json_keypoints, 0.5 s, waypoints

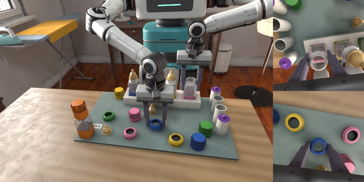R 514 -19 38, 0 0 -100, 3 -100 0, 52. L 332 112 97, 0 0 -100, 0 -100 0, 51. Base. Camera 1050 57 558, -80 -21 -56, -21 98 -7
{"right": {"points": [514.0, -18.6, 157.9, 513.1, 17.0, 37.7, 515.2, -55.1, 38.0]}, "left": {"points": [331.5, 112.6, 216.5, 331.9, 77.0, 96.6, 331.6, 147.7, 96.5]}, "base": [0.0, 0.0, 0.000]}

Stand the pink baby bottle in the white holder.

{"right": {"points": [399.8, -96.7, 298.1, 382.3, -71.6, 178.0, 417.5, -122.8, 178.2]}, "left": {"points": [331.4, 112.7, 216.4, 331.8, 82.0, 96.5, 331.6, 142.8, 96.3]}}
